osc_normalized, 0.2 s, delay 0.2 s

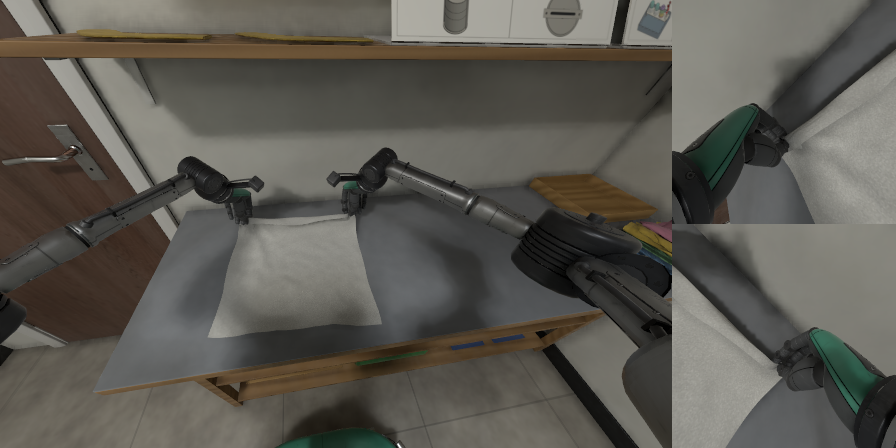R 661 -148 843, -9 -1 -100, 98 18 -9, 0, tips 17 49 120, 29 54 125, 4 53 124, -13 49 121, -27 51 109. L 663 161 841, -9 2 -100, -98 16 9, 0, tips 14 -50 120, 17 -60 126, 5 -50 123, -13 -50 121, -27 -51 109. Base. Head -9 34. Camera 152 -13 1281, 72 -12 -68, -15 -99 2

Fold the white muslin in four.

[0.027, 0.000, -0.025, 0.000, 0.000, 0.000, 1.00, 0.000, 0.000, 0.000, 0.000, 0.000, 0.000, 0.000, 0.000, 0.000, 0.000, 0.000, 0.000, 0.000, 0.000, 0.000, 0.023, 0.001, -0.023, 0.000, 0.000, 0.000, 1.00, 0.000, 0.000, 0.000, 0.000, 0.000, 0.000, 0.000, 0.000, 0.000, 0.000, 0.000, 0.000, 0.000, 0.000, 0.000, 0.000, 0.000, 0.000, 0.000, 0.000]
